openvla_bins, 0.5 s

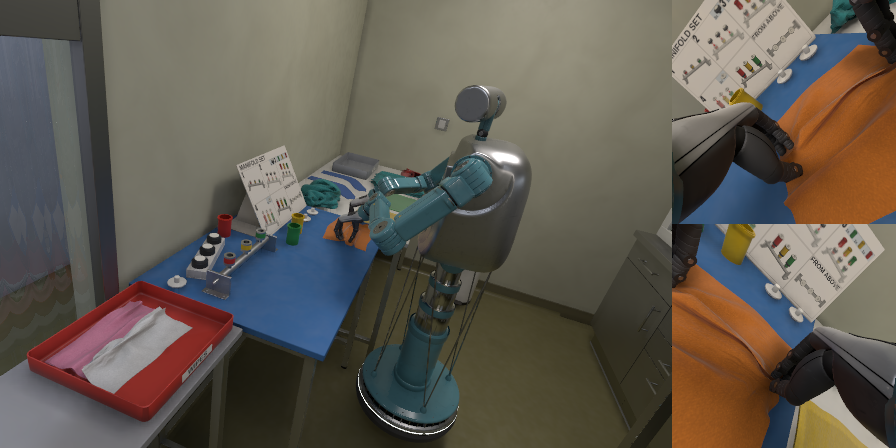R 84 -15 1779, -19 89 42, -93 -29 20, 0, tips 15 32 123, 21 44 124, 4 45 124. L 34 56 1605, -19 89 42, 93 30 -20, 22, tips 14 -21 125, 21 -58 126, 4 -58 125. Base. Camera 724, 17 -89 -41

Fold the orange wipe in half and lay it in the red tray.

128 128 128 128 128 128 0 128 128 128 128 128 128 128 128 128 128 128 128 128 128 128 23 128 130 128 128 134 128 128 134 128 128 128 128
